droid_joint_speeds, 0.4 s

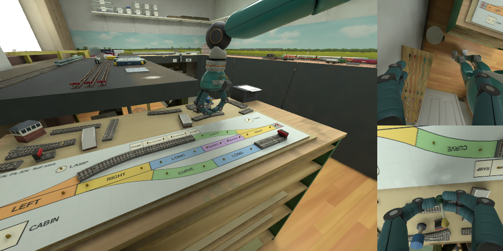R joints 67 83 -73 93 92 -68 -46, 452 -431 47, 1 2 -100, 33 94 2, 10, tips 0 -15 129, 12 11 131, -12 12 131. L joints 99 116 -60 127 122 -102 124, 272 377 342, 0 0 -100, -9 -100 0, 126, tips 0 75 145, 12 -74 147, -12 -74 147. Torso joints 474. Base. Head -43 30. Camera 174 -62 254, 64 -59 -49, -68 -73 0

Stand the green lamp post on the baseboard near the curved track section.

[0.22, -0.09, -0.05, 0.33, -0.07, -0.11, 0.62, 1.00, 0.000, 0.000, 0.000, 0.000, 0.000, 0.000, 0.000, 0.000, 0.000, 0.01, 0.01, 0.02, 0.00, 0.01, -0.01, 0.01, 0.00, 0.000, 0.000, 0.000, 0.000, 0.000, 0.000, 0.000, 0.000, 0.000, -0.003, 0.000, 0.000, 0.000, 0.00, 0.00]
